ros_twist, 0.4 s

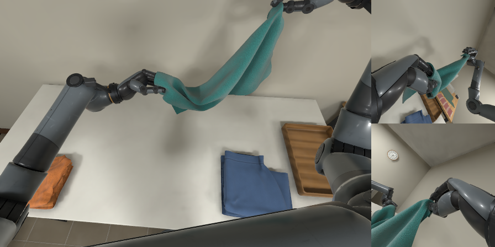R 533 -296 1479, 33 70 -63, 27 57 77, 0, tips 19 45 121, 25 61 126, 6 55 124, -13 51 121. L 524 -3 1272, -53 -85 -1, -84 52 -11, 0, tips 16 -43 121, 24 -56 124, 6 -55 123, -13 -52 121. Base. Head -9 56. Camera 121 -11 1670, 55 -9 -83, -16 -99 0

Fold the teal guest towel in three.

right_twist: {linear: {x: -0.008, y: -0.047, z: -0.107}, angular: {x: -0.02, y: 0.01, z: -0.11}}
right_gripper: {position: 0.000}
right_thumb: {thumb_x: 0.000, thumb_y: 0.000, thumb_z: 0.000}
right_index: {index_x: 0.000, index_y: 0.000, index_z: 0.000}
right_middle: {middle_x: 0.000, middle_y: 0.000, middle_z: 0.000}
right_ring: {ring_x: 0.000, ring_y: 0.000, ring_z: 0.000}
left_twist: {linear: {x: 0.020, y: 0.002, z: 0.037}, angular: {x: 0.37, y: -0.13, z: -0.19}}
left_gripper: {position: 0.000}
left_thumb: {thumb_x: 0.000, thumb_y: 0.000, thumb_z: 0.000}
left_index: {index_x: 0.000, index_y: 0.000, index_z: 0.000}
left_middle: {middle_x: 0.000, middle_y: 0.000, middle_z: 0.000}
left_ring: {ring_x: 0.000, ring_y: 0.000, ring_z: 0.000}
cmd_vel: {linear: {x: 0.000, y: 0.000}, angular: {z: 0.000}}
head: {pan: 0.00, tilt: 0.00}
